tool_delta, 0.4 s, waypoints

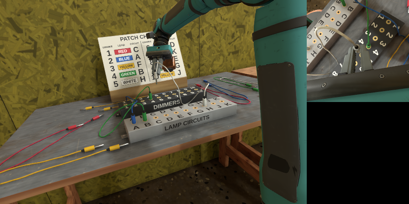R -4 148 738, -24 78 -58, -92 0 38, 12. Camera 312, -4 36 93, 99 11 0

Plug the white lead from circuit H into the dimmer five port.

R459500541499506501488
